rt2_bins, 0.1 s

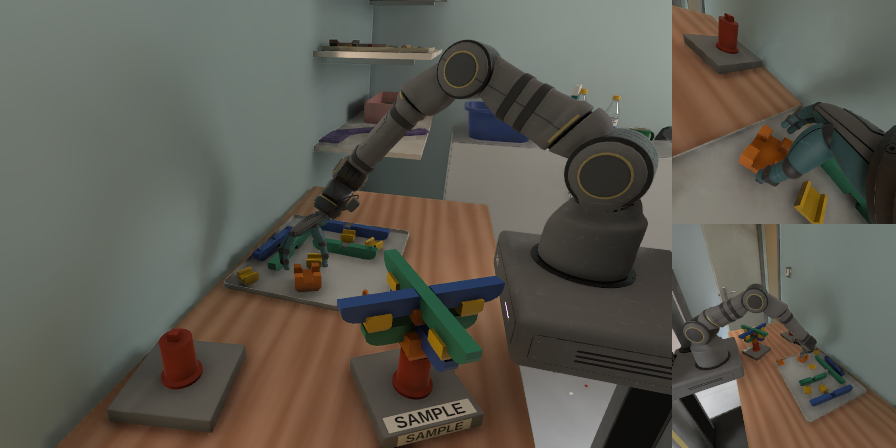R 552 -47 57, -14 31 -94, 92 40 -1, 68, tips 13 -1 104, 18 79 105, 3 80 105. Base. Camera 302 648 492, 23 -88 -42, -96 -26 2

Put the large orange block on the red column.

0 127 129 123 128 128 128 74 128 129 128 128 127 128 128 127 128 128 128 128
